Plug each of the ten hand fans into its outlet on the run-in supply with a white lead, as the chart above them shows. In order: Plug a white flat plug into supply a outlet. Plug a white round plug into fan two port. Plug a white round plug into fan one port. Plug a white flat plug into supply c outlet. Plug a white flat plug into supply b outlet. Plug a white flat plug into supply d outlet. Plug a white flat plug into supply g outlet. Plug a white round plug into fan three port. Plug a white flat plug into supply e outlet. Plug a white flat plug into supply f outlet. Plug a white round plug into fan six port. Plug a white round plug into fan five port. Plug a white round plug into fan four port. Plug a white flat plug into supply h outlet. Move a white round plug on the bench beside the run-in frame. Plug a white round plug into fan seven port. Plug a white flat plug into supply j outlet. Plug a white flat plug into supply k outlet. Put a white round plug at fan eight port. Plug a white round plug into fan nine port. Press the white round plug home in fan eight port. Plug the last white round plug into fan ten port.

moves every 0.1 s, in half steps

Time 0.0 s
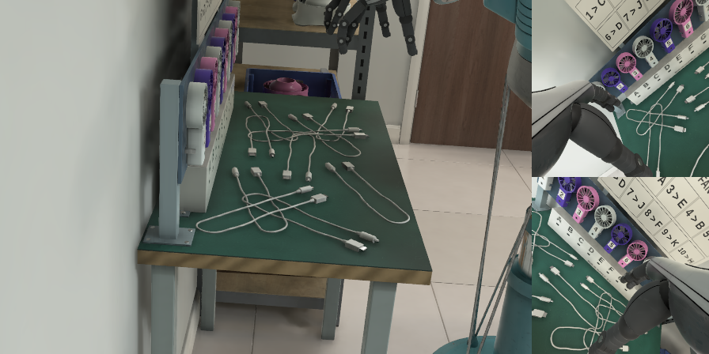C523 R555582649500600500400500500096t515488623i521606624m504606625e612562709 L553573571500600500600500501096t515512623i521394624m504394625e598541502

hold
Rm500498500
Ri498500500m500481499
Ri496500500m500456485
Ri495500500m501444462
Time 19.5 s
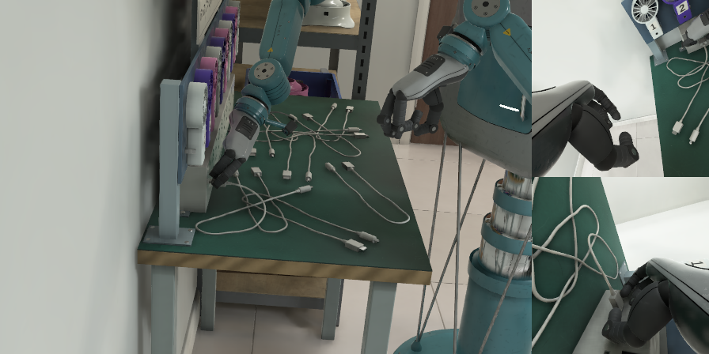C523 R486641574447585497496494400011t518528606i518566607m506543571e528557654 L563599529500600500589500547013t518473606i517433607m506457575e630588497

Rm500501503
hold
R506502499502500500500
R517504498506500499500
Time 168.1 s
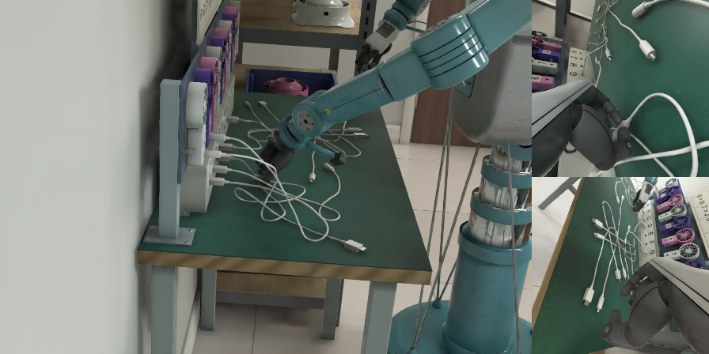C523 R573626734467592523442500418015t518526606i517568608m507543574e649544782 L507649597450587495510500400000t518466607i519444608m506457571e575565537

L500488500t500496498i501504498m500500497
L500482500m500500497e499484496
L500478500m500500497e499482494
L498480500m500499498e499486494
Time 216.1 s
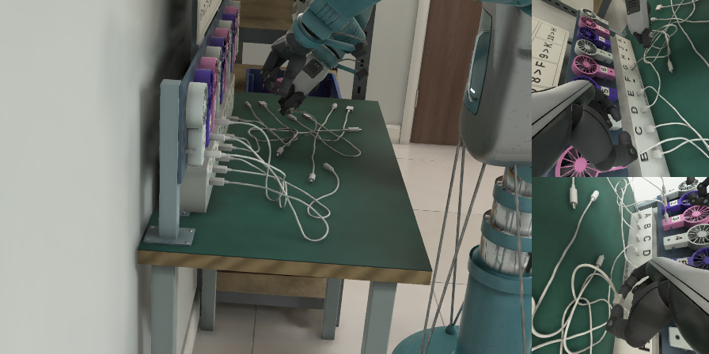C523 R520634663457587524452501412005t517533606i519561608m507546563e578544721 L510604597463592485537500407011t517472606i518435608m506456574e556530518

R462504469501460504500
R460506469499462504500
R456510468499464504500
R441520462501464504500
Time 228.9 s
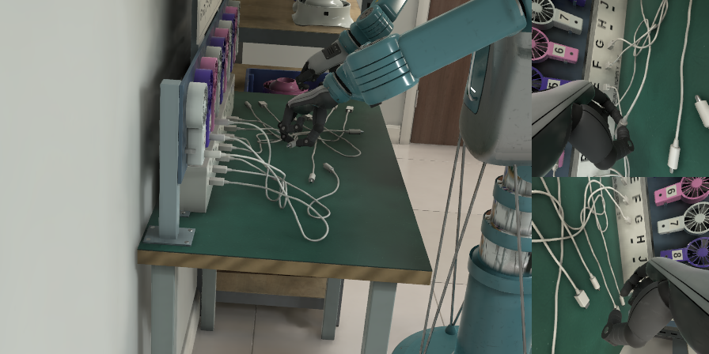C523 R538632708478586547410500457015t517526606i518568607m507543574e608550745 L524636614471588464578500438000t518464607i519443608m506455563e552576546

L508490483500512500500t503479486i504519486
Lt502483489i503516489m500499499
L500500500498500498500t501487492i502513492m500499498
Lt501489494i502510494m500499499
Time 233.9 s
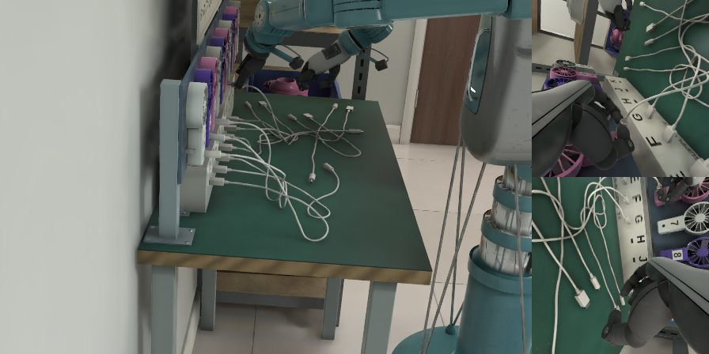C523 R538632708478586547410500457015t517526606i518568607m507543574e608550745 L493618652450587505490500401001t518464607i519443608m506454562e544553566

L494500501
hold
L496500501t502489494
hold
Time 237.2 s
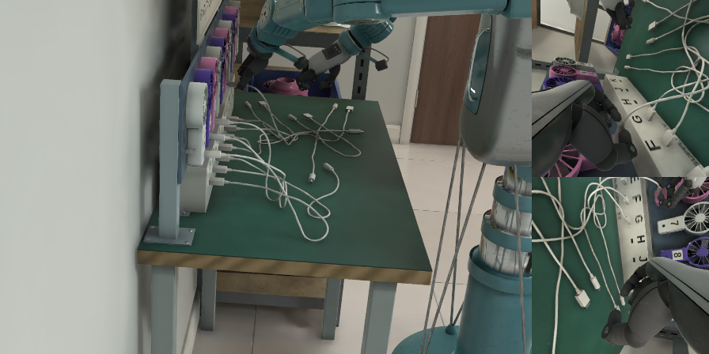C523 R538632708478586547410500457015t517526606i518568607m507543574e608550745 L494618653450587502495500400009t518470606i518436608m506456572e544551567

L504500501m500501503
hold
Lt500497500i501503500
Lt500495500i501506500
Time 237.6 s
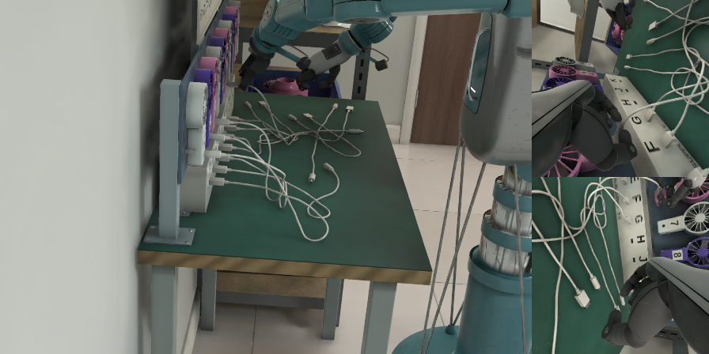C523 R538632708478586547410500457015t517526606i518568607m507543574e608550745 L495618653450587502495500400008t518469606i518437608m506457574e544551567

hold
Li500505500
hold
Lt500502499i500501499
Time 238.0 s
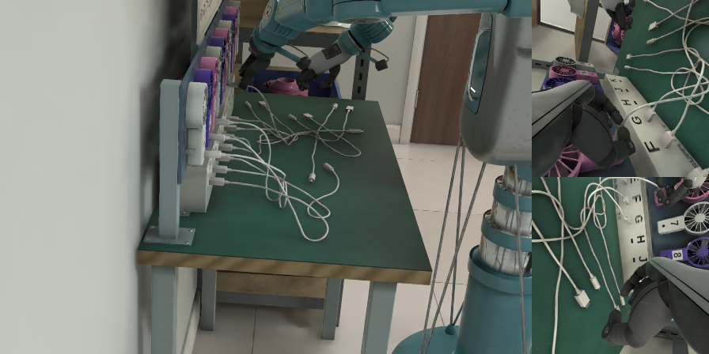C523 R538632708478586547410500457015t517526606i518568607m507543574e608550745 L495618653450587502495500400000t518465607i518443608m506457574e544551567

Lt500499498i501504497m500500499
Lt500494497i501508496m500500497
Lt501490496i502510495
Lt500495498i501505498m500500497
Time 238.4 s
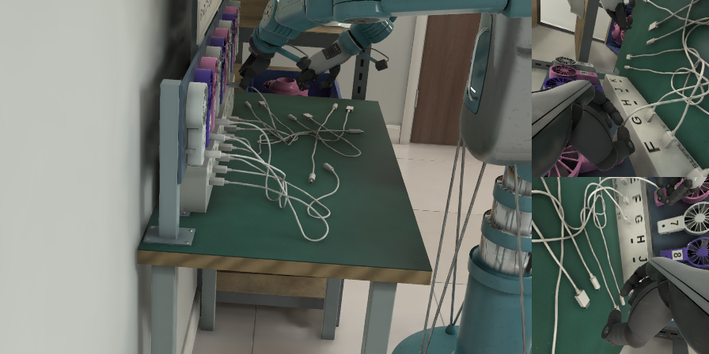C523 R538632708478586547410500457015t517526606i518568607m507543574e608550745 L495618653450587502495500400000t518465606i519445607m506457572e544551567

Lt500496498i501504498m500500497
L497502497t500497498i500503498m500500497
L495502497t500498498m500500497
L491500496i500502499m500500497
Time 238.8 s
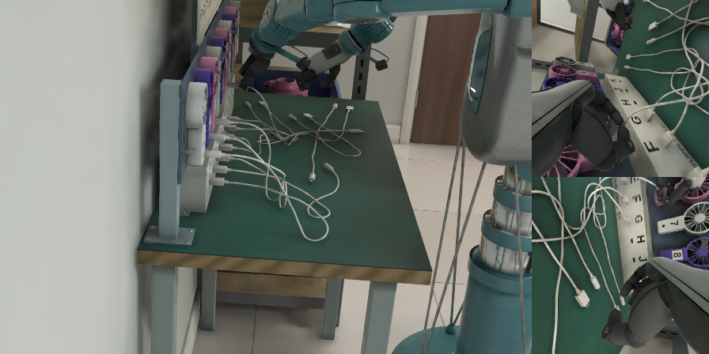C523 R539632708478586547410500457015t517526606i518568607m507543574e608550745 L495618653450587502495500400000t518465606i519445607m506457568e544551567

L487500495m500500497
L483498494m500500497
L477498493t499497498i500503499
L477500493500498500500t499496498i500504499m500499498
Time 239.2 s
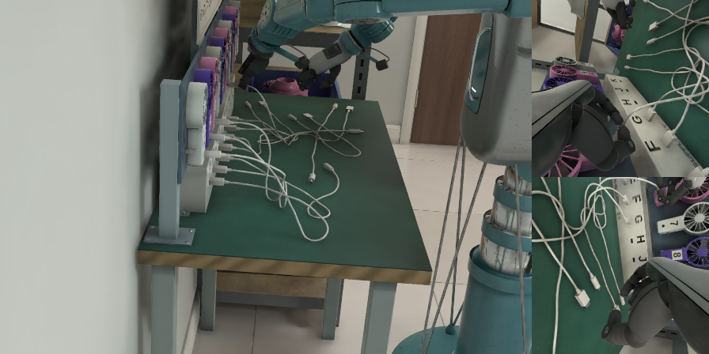C523 R539632708478586547410500457015t517526606i518568607m507543574e608550745 L494618653450587502495500400000t519465606i519445606m506457565e544551567

L479502493i501504499
L484502497t500494497i501505499m500499498
Lm500499499
Li500503500
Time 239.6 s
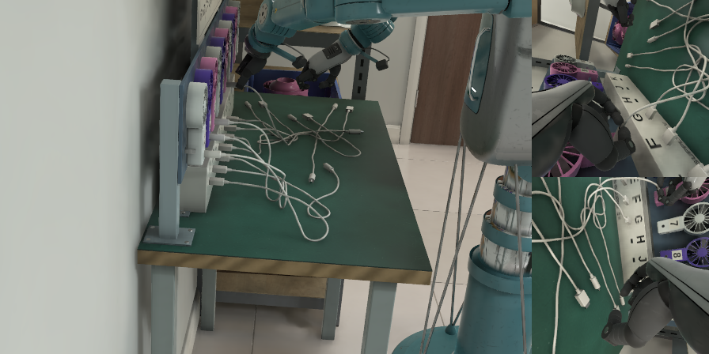C523 R539632708478586547410500457015t517526606i518568607m507543574e608550745 L493618653451587502495500400000t519466607i520446605m506455563e544551568

Lt500494496
Lt500496497i500502500
L488502497t500499499i500501500
L490500498t500501500i500499500
L494498499t500502500
L500496500t500503500i500497501
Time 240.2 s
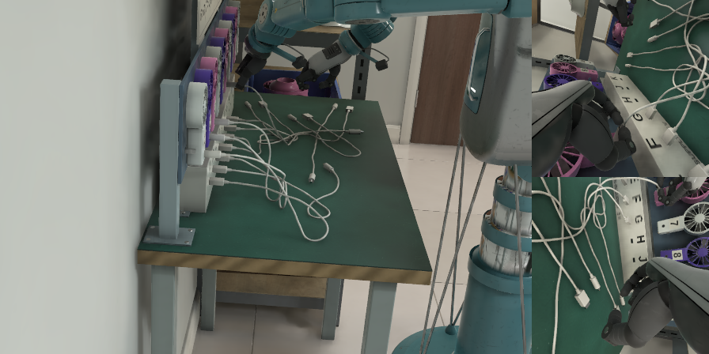C523 R538632708478586547410500457015t517526606i518568607m507543574e608550745 L493618653450587502495500400001t519467606i520446604m506455563e544551567

L508488500t500503500i500496501
L519482498t499505500i499492501m500501502
L533478497500498500500t499503500i499492502m500501505
L544480495500494500500t499502500i498493502m500502507
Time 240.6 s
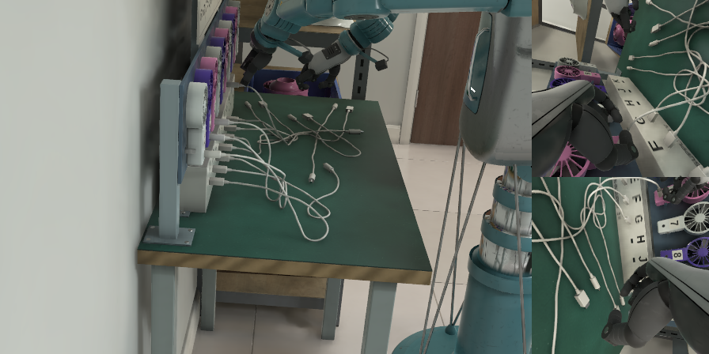C523 R538632708478586547410500457015t517526606i518568607m507543574e608550745 L497615652450587502496500400009t518472606i519439606m506456565e543548565

L552492489498486500500m500501507
L551502481498476498500i499498501m500500506e499504477
L547508473500466498500e501516478
L542514468500462500500m500499503e502526480
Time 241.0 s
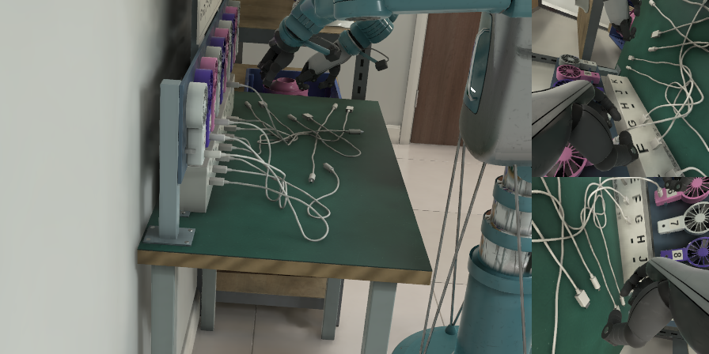C523 R538632708478586547410500457015t517526606i518568607m507543574e608550745 L507614648451587493513499401011t518472606i518435608m506457573e543549560

L539516463500462500500e503528484
L533518460500462500500m500500501e503526486
L532518458500462500500e504526491
L530522457500462500500e506526493
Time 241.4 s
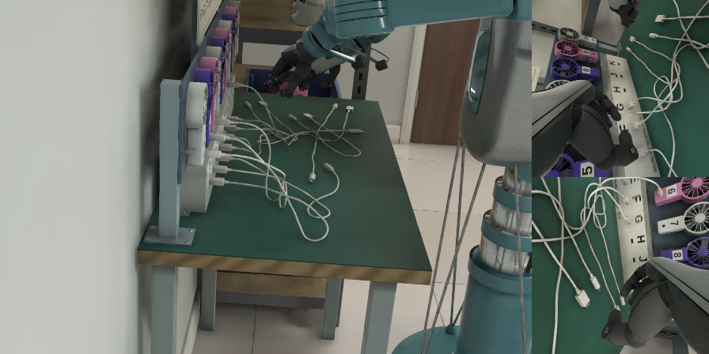C523 R538633708478586547410500457015t517526606i518568607m507543574e608551745 L515618639455587480540500408012t518472606i518435608m506456574e544555556

L528520457500462500500
L528522455500462500500
L528524455500462500500
L526526457498462498500
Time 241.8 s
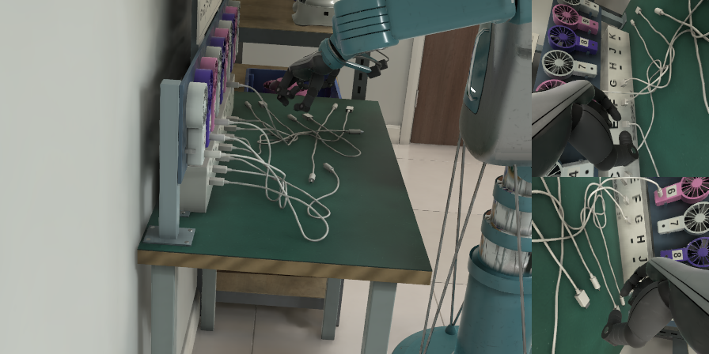C523 R538632708478586547410500457015t517526606i518568607m507543574e608550745 L521623629462587469564501423012t518472606i518435608m506456574e545561555

L524526456498462498500
L524528456500462500500e507524504
L524530456500462500500
L522530458498462500500
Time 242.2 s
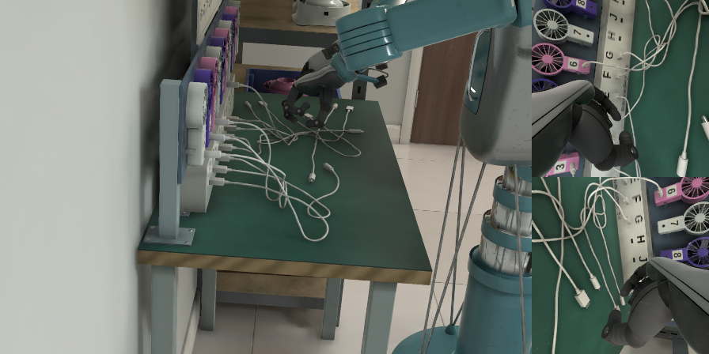C523 R538632708478586547410500457015t517526606i518568607m507543574e608550745 L527628620473588460583500444012t518472606i518435608m506456574e547567555

L522532458498462500500
L519536459500462500500
L518540463500462500500
L516540467500464500500
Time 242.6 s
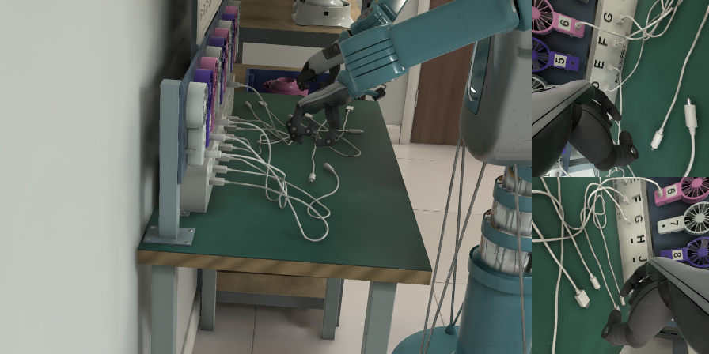C523 R538632708478586547410500457015t517526606i518568607m507543574e608550745 L532636611485588454595500469012t518472606i518435608m506456574e550575555

L511534478500472500500
L505524487500482500500
L501512494498490500500
hold
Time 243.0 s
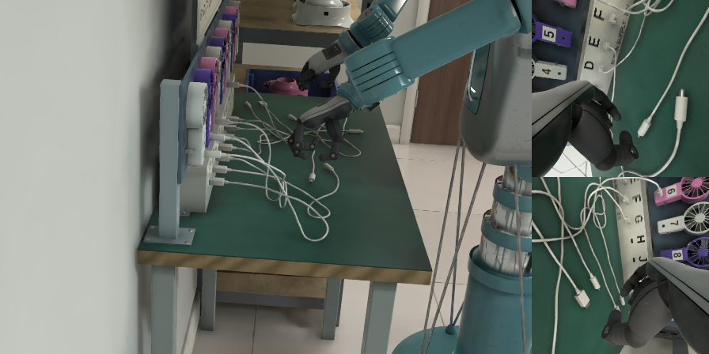C523 R538632708478586547410500457015t517526606i518568607m507543574e608550745 L534641607493587452599500484012t518472606i518435608m506456574e553579556

L502500500500500500500
hold
L500502500
L500510502e499498504
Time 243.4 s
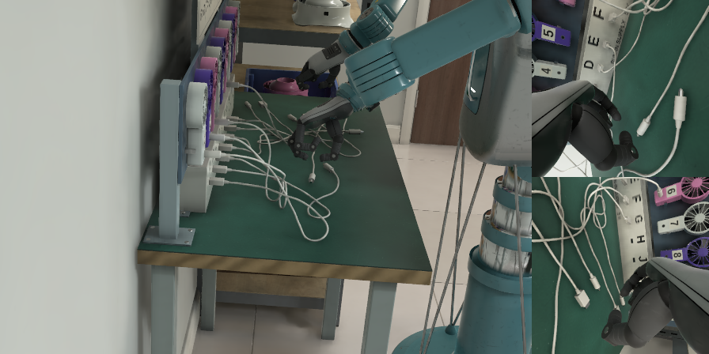C523 R538632708478586547410500457015t517526606i518568607m507543574e608550745 L534642607493587452599500484012t518472606i518435608m506456574e553580556

L500522502e501504506
L500534500e505512505
L502540498500500502500e509518504
L500534500502500502500e509514504
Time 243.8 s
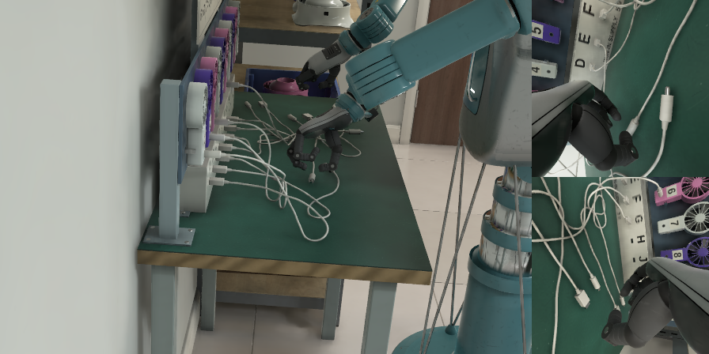C523 R538632708478586547410500457015t517526606i518568607m507543574e608551745 L534648607492587452599500484012t518472606i518435608m506456574e554582558

L500526500
L500518500
L500512500
L500506500
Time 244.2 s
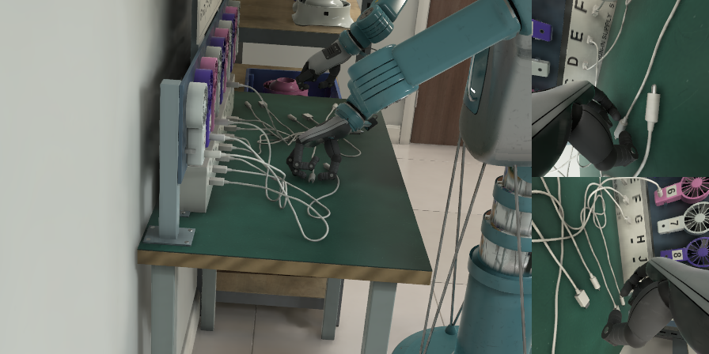C523 R538632708478586547410500457015t517526606i518568607m507543574e608551745 L534652607492588452599501484011t518472606i518435607m506456574e555583558

Li500499500
Lt500497500i500502500
Lt500495500i500504500
hold
Li500504501
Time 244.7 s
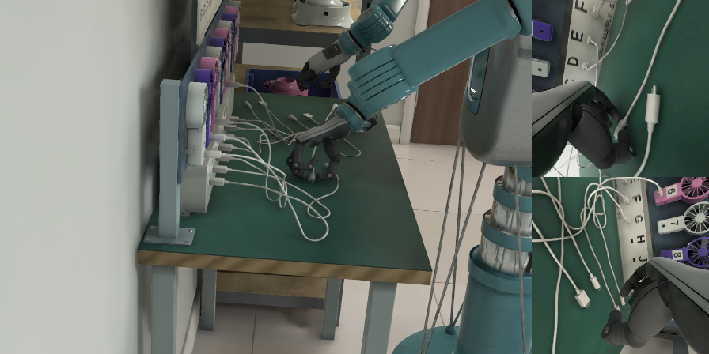C523 R538632708478586547410500457015t517526606i518568607m507543574e608551745 L534652607492588453599501484007t517468606i518437607m506456574e555583558

Li500504501
Lt500498501i500504501
Lt500498500i500505500
L504506499t500497500
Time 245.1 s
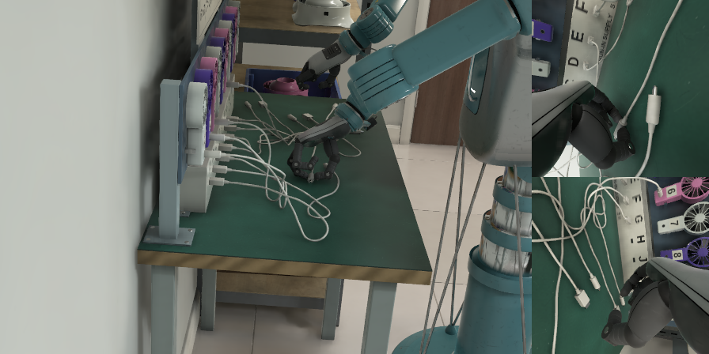C523 R538632708478586547410500457015t517526606i518568607m507543574e608551745 L533652607491588453599501484003t517466606i518441608m506456574e555583558

Li500505500
Lt501499499i501503499
Lt502490494i502511494m500500497
Lt503482488i504517488
